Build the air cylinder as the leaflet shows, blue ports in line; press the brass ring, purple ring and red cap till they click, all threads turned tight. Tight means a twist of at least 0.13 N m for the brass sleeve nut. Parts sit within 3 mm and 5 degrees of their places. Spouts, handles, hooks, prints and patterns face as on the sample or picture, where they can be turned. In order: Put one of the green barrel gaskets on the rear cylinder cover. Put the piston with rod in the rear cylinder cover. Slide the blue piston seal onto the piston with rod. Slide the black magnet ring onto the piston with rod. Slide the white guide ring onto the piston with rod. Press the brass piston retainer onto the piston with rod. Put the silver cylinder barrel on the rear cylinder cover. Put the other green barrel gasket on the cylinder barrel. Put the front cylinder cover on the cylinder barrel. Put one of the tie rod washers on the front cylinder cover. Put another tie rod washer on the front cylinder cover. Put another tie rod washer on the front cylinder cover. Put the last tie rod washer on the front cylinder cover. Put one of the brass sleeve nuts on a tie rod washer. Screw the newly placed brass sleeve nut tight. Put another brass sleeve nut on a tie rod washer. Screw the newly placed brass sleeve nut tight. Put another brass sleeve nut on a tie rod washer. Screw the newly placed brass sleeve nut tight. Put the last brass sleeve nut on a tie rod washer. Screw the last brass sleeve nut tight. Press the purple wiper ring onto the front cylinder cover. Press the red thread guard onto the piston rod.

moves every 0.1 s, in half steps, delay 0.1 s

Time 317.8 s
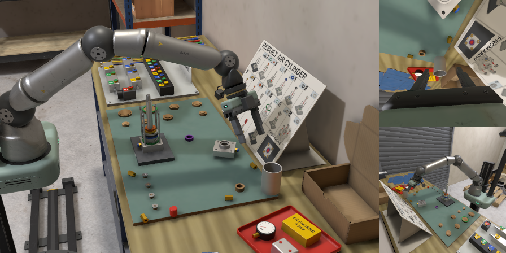C529 R546671529535585461574501567069e436603548

R549518426505466504500
R548518431505468504500
R537516442502472504500
R523512460500480503500
R513504480502490501500
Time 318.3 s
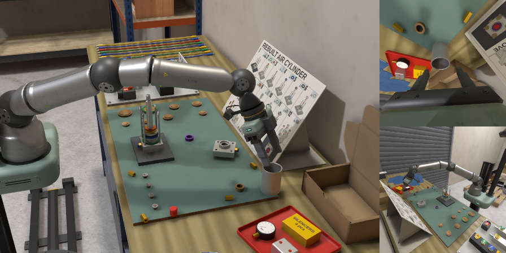C529 R557676511540588475551500586069e443621535

hold
hold
R499500502
hold
hold
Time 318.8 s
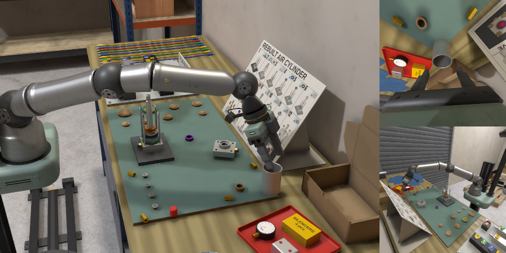C529 R558676509541589477549500587069e444625534

hold
R500516500
R500530500
R501530498
R500522500
R500514500
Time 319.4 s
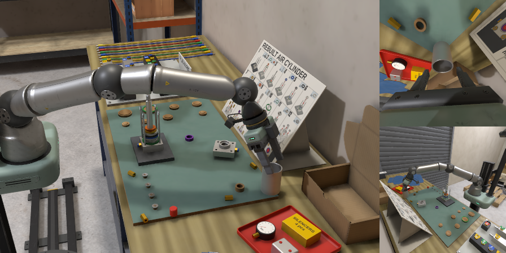C529 R558681509541588477549500587069e445626533

hold
hold
R500500500500500500497
hold
R499500502500500500497
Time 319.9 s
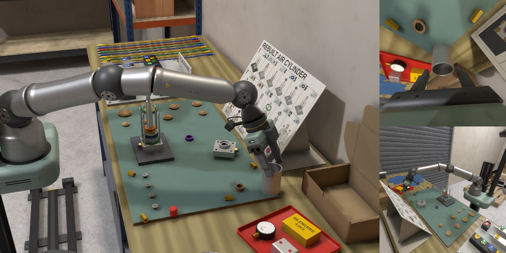C529 R558683509541588477549500587066e445626533

hold
R500498500500500500497
hold
R500500500500500500497
hold
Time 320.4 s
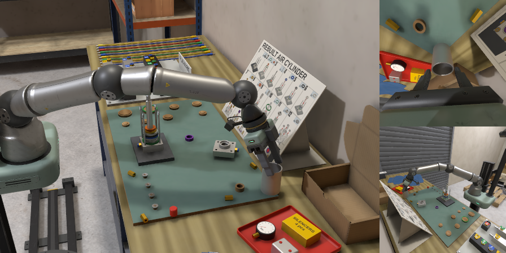C529 R558683509541588477549500587060e444626533

R500500500500500500497
hold
R500500500500500500497
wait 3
R500490500
R500478500
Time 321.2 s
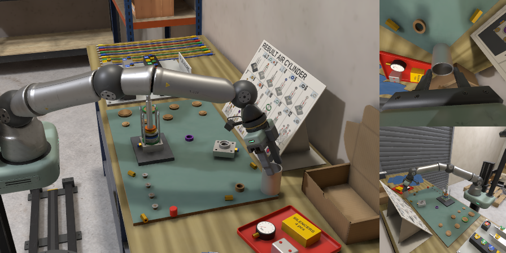C529 R558683509541588477549500587054e444626533

R495460504
R486448509500504500500
R463444522500510500500
R440448535500514500500
R427448540500518500500
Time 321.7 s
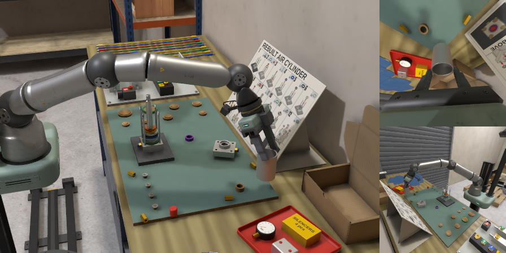C529 R552671513539588475554500584054e441617534

R423448542500518500500
R423448544500518500500
R423446544500520500500
R425448546500520503500e442438526
R425448546500518503500e442446526
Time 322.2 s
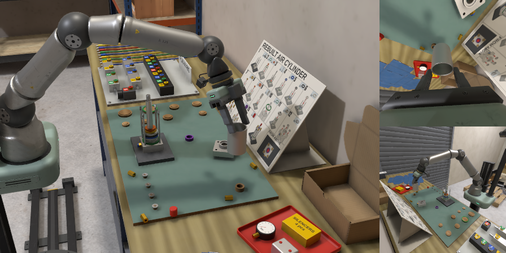C529 R531656525535588468568500574054e423592540

R424448543500518500500
R425446546500518500500
R425446546502518501500
R426448544502520501500
R425448546499520502500
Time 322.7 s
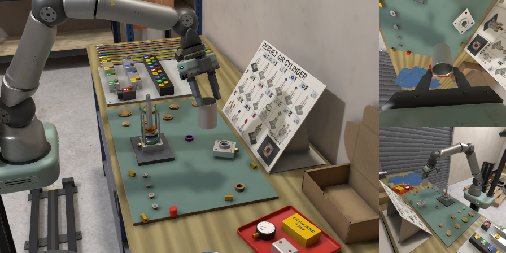C529 R510642537529588463580499561054e406577549

R425448546499518502500
R422454546502518501500
R418462548502520501500
R415474551500522500500
R414482553500522500500
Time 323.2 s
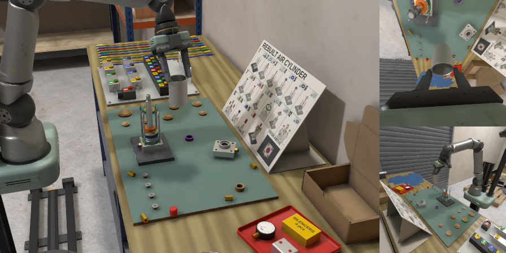C529 R488630550521588458590500545054e389569558

R414492553502520501500
R420502549500520503500
R438504538499516502500
R459504527500510500500
R479502514502506501500
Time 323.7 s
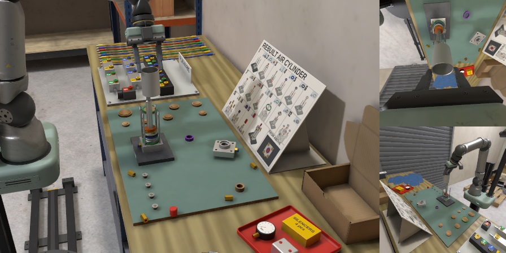C529 R468629562514588454596500528054e374566564

R494500505
hold
hold
hold
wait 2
R502506501
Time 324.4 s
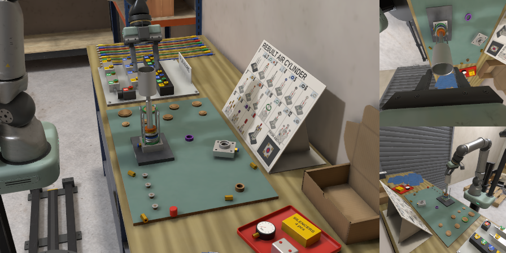C529 R466630563512588455596500527054e372566565

R503516502
R502536501
R500552500
R500564500
R500572500
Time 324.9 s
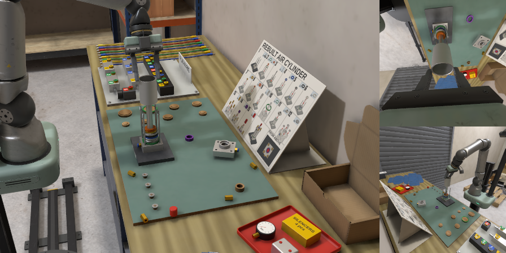C529 R466639563513588455596500527054e374566564

R500574500
R500570503
R500558503
R500544500
R498534499
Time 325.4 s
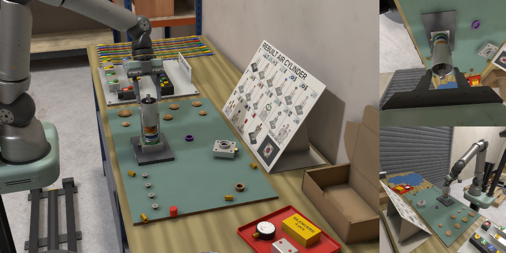C529 R466658564512588455596500527054e381567563

R500530500
R500518500
R500504500
hold
hold
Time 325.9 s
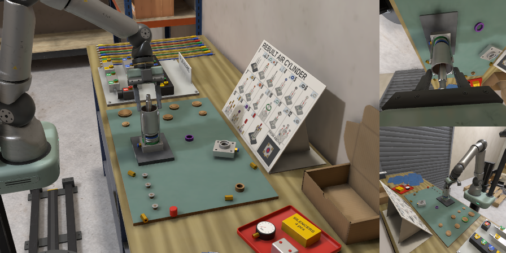C529 R466663563512588455596500527054e384568563

R500500500500498500500
R500504500500494500500
R502508501500492500500
R502510501500490500500
R500510500500490500500
R500510500
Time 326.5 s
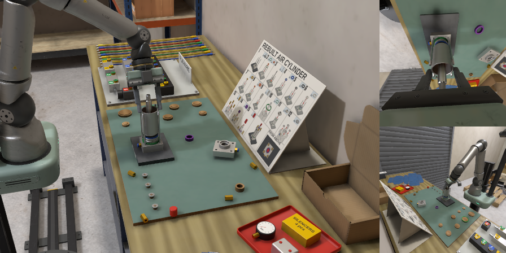C529 R466664563515588456595500532054e384568563

R500510500
R500510500500510500500
R499512502500520500500
R500512500500524500500
R498510499501520498500e523506490
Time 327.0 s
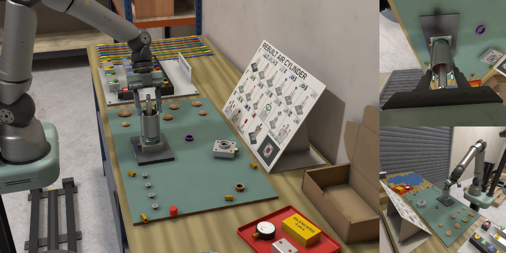C529 R466667563512588455596500527054e387568562

R500510500501502498500e509502492
R500510500500486500500
R500510500500486500500
R500510500
R500512500
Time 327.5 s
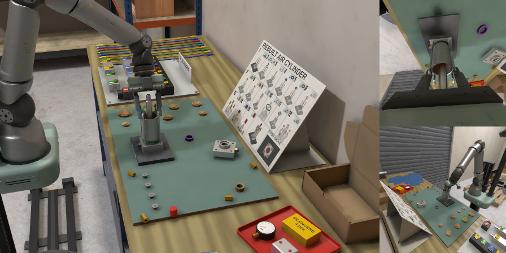C529 R466670563512588455596500526054e389569561

R500510500
R500506500
hold
hold
R500500500500500500511
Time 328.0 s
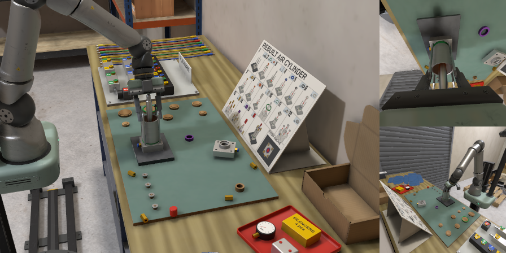C529 R466672563513588455596500527054e390569561

hold
hold
hold
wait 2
R496486515
R491468531
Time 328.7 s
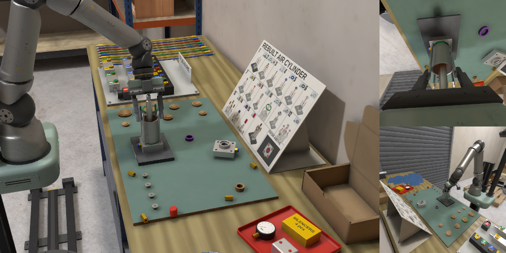C529 R466672563513588455596500527065e390569561

R485448549
R484444563502500501500
R486472577508500503500
R488510584514500505500
R492536587516500505500
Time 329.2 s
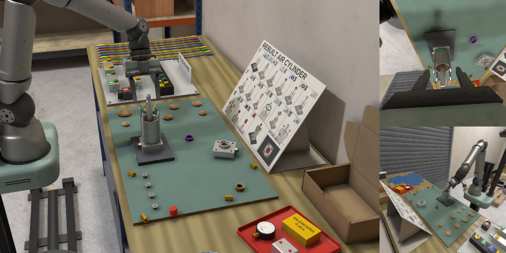C529 R463661578512590457596500527065e385568564

R493548588519500505500
R493554588521500506500
R494554586521500506500
R493554588521500506500
R493554588519500505506
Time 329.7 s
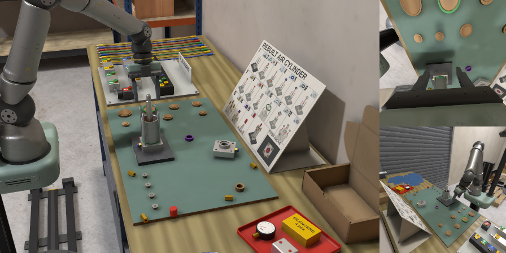C529 R461674602507596473596500527065e397572567

R493554588519500505500
R494552586521498506500e554532511
R496550585521498506500
R495548579519500505500
R494538564516500502500
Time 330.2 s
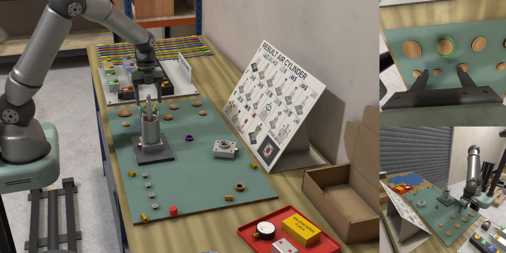C529 R459689627502600492596500527071e412580572

R497526543510500503500
R499514522506500502500
hold
hold
hold
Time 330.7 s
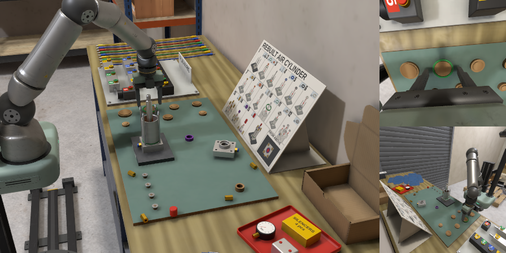C529 R458695637500600500596500527071e418585575

hold
hold
hold
R501516498
R501530498500498500500
R503530500
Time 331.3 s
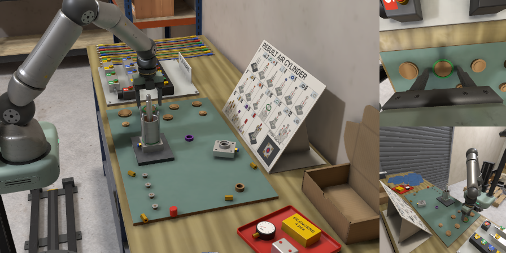C529 R458697637500600500596500527071e418585575

R500522500
hold
R500504500
hold
R500500500500500500480
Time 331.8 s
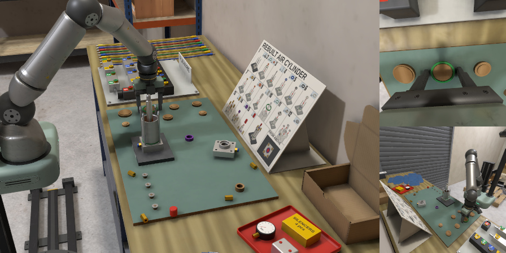C529 R459701637500600500596500528071e421587576

hold
R500500500
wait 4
R500496500
R500490500
R500480500
R500472500
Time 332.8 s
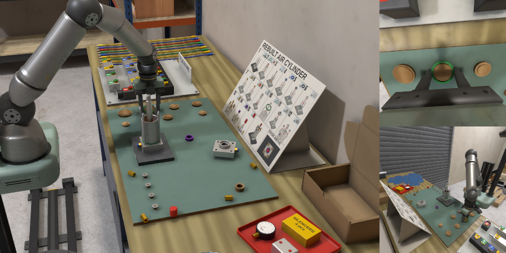C529 R459701637500600500596500528054e421587576

R500472500
R500478500
hold
hold
hold
